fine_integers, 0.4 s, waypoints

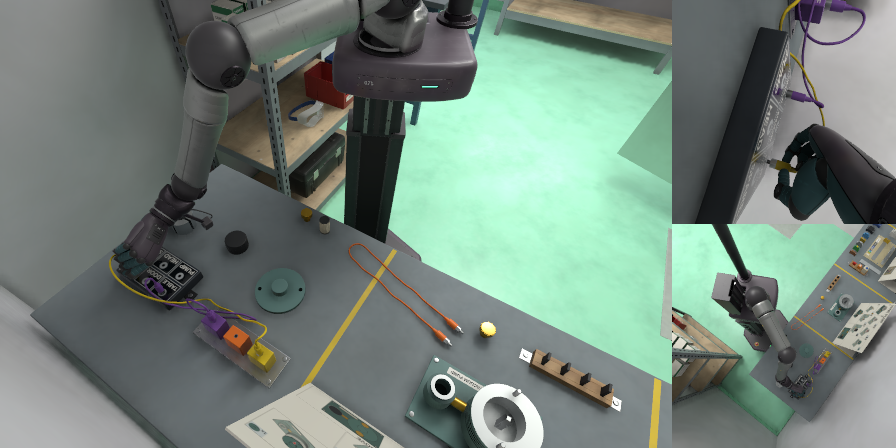R 423 -559 53, 29 -84 -47, 95 31 4, 1, tips 16 35 106, 18 57 108, 6 45 63, -10 44 56, -22 42 51. Base. Camera 834 -36 752, -64 -6 -77, -9 100 0
42287,-55855,5307,12809,17141,-7271,55,1642,3546,10593,1838,5716,10822,609,4487,6284,-980,4376,5562,-2238,4222,5060,0,0,0

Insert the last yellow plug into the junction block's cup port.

42043,-55800,4293,12810,17171,-7292,0,2069,5904,9082,2342,3492,9207,611,4487,6295,-987,4380,5567,-2186,4215,5118,3,-5,-2
